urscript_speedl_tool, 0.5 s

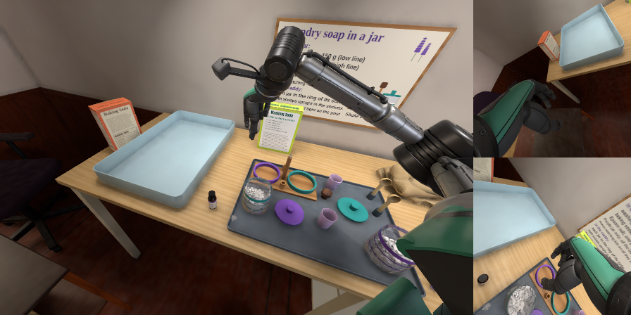R 49 234 414, 0 100 0, -15 0 99, 30, tips 15 16 124, 15 78 125, 6 43 75, -10 40 66, -21 39 59. L -491 213 75, 1 100 0, 15 0 -99, 38, tips 15 -17 126, 23 -78 127, 5 -62 120, -10 -40 66, -21 -39 60. Base. Head -24 33. Camera 505, 3 64 77, 100 -5 0

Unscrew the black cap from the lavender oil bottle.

speedl(in_tool([0.000, 0.000, 0.000, 0.00, 0.00, 0.00]), a=5) # right
rq_move(177) # right
set_thumb([0.000, 0.000, 0.000]) # right
set_index([0.000, 0.000, 0.000]) # right
set_middle([0.000, 0.000, 0.000]) # right
set_ring([0.000, 0.000, 0.000]) # right
set_little([0.000, 0.000, 0.000]) # right
speedl(in_tool([0.000, 0.000, 0.000, 0.00, 0.00, 0.00]), a=5) # left
rq_move(69) # left
set_thumb([0.000, 0.039, -0.006]) # left
set_index([-0.011, -0.035, -0.007]) # left
set_middle([0.003, 0.020, -0.069]) # left
set_ring([0.000, 0.000, 0.000]) # left
set_little([0.000, 0.000, 0.000]) # left
set_base([0.000, 0.000, 0.000])
set_head([0.00, 0.00])
